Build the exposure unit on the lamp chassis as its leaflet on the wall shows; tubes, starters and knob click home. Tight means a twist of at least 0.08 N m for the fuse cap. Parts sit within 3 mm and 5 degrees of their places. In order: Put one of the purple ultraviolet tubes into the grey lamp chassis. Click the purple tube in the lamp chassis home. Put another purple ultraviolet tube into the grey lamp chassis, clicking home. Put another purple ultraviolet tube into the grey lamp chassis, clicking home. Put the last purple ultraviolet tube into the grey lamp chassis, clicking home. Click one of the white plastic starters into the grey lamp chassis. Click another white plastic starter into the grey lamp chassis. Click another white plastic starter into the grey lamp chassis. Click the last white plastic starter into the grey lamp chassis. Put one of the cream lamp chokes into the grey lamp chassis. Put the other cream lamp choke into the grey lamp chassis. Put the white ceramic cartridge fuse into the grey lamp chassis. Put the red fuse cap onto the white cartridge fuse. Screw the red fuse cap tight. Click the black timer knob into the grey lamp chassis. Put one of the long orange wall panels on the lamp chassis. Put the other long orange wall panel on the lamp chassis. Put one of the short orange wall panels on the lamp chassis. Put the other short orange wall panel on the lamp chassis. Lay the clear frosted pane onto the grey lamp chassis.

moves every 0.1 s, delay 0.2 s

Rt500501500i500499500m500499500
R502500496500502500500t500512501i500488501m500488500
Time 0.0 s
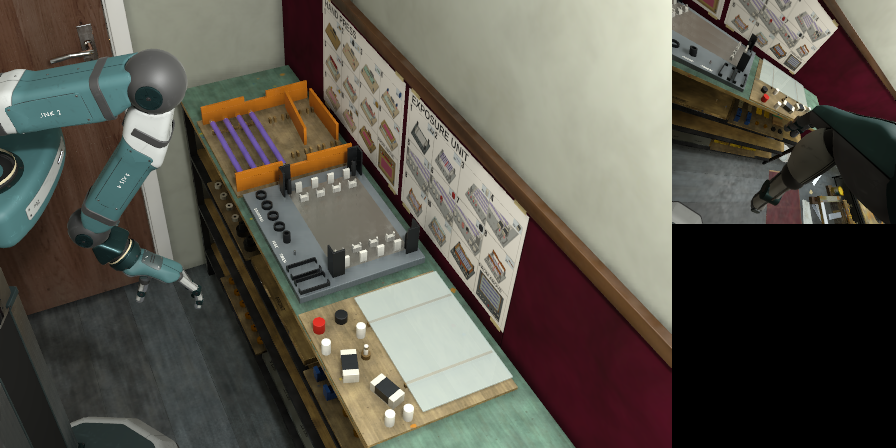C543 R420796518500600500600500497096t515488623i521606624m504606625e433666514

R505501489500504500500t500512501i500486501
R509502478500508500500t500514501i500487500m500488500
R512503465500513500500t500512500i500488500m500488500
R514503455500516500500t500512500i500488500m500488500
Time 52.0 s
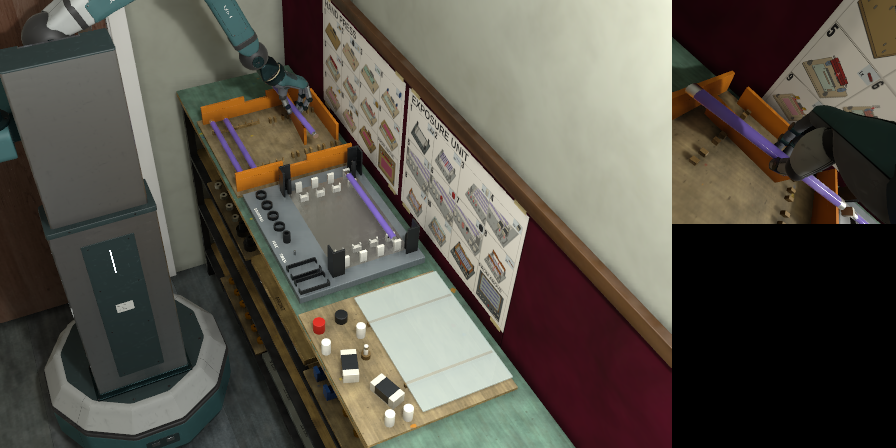C543 R474822720500600500591500542011t515534624i522558626m504560625e410692686

hold
B498500500
B491500500
B480500500
B470500500
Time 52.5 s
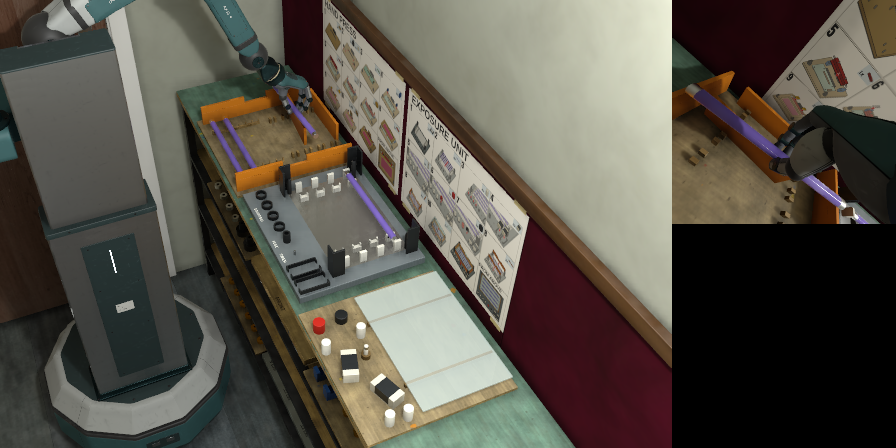C543 R474822720500600500591500542011t515534624i522558626m504560625e410692686

R501499498500500500500 B460500499
B452500499
B444500499
R500500499 B439500500
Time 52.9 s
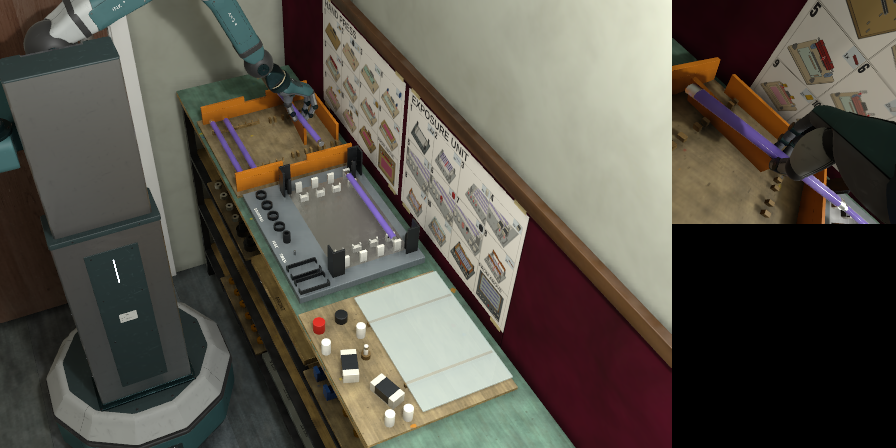C543 R479822709500600500591500541011t515534624i522558626m504560625e415692675

B434500499
Rt503513496 B431500499
B430500499
B431500499
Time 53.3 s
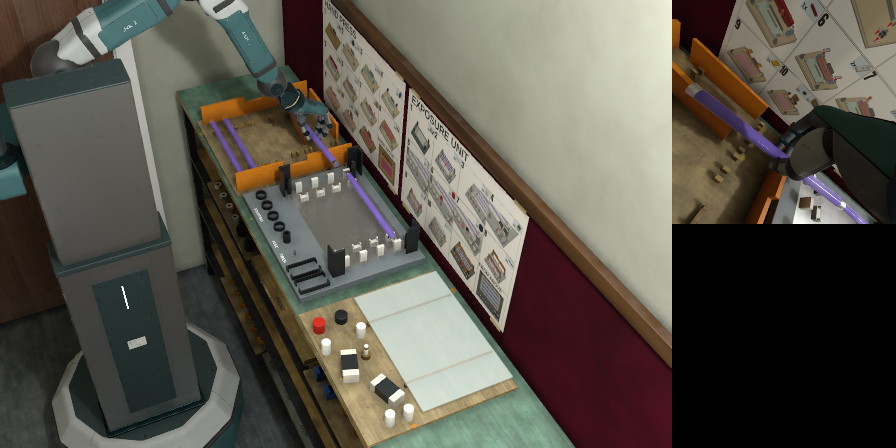C543 R489822686500600500591500541011t515534624i522558626m504560625e425692652

B433500499
B436500499
B442500500
B449500500
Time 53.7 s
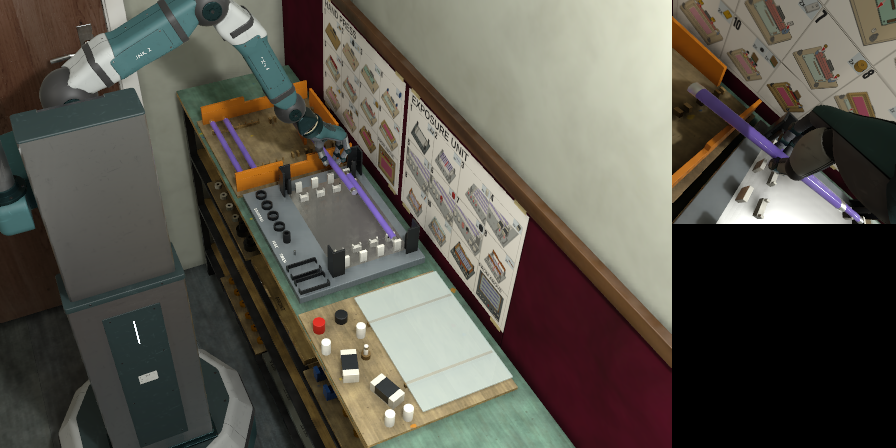C543 R501822658500600500591500541011t515534625i522558626m504560625e437692625

B457500500
B466500499
B476500499
B486500500
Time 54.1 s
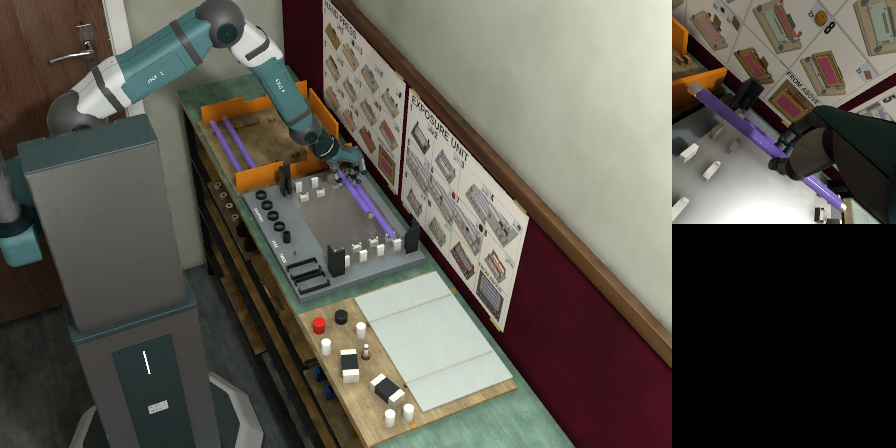C543 R510822638500600500591500541011t515534625i522558626m504560625e446692605

hold
hold
hold
hold
